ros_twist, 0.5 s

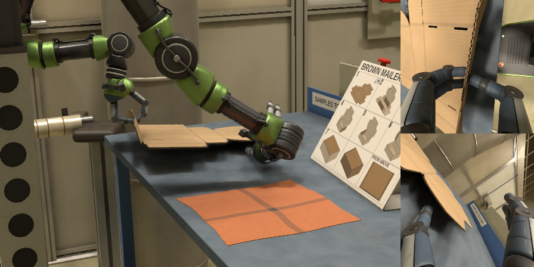R 556 -119 80, 32 93 16, 40 -29 87, 126, tips 0 -75 145, 12 74 146, -12 74 147. L 258 96 87, 36 -29 -89, -91 8 -40, 0, tips 0 8 128, 12 -7 130, -12 -8 129. Base. Camera -243 -1759 536, 34 91 -25, 93 -36 -4

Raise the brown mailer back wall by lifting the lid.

right_twist: {linear: {x: 0.015, y: 0.075, z: 0.001}, angular: {x: 0.00, y: 0.00, z: 0.00}}
right_gripper: {position: 0.126}
right_thumb: {thumb_x: 0.000, thumb_y: 0.000, thumb_z: 0.000}
right_index: {index_x: 0.000, index_y: 0.000, index_z: 0.000}
right_middle: {middle_x: 0.000, middle_y: 0.000, middle_z: 0.000}
left_twist: {linear: {x: 0.000, y: -0.001, z: -0.001}, angular: {x: 0.00, y: 0.00, z: 0.00}}
left_gripper: {position: 0.000}
left_thumb: {thumb_x: 0.000, thumb_y: 0.000, thumb_z: 0.000}
left_index: {index_x: 0.000, index_y: 0.003, index_z: -0.001}
left_middle: {middle_x: 0.000, middle_y: 0.002, middle_z: -0.001}
cmd_vel: {linear: {x: 0.000, y: 0.000}, angular: {z: 0.000}}
